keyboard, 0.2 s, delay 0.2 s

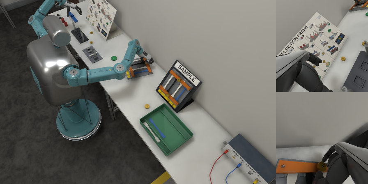R 71 1249 1125, 0 100 0, 95 0 -33, 18, tips 16 23 107, 17 70 108, 6 43 73. L -588 1109 1596, 0 100 0, -96 0 -28, 96, tips 15 12 123, 21 -106 124, 4 -106 125. Base. Camera 1281, 0 83 56, 100 0 0

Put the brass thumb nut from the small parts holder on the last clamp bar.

R> a5 r13 w1 q1 thumb 0 -1 0 index -1 2 0
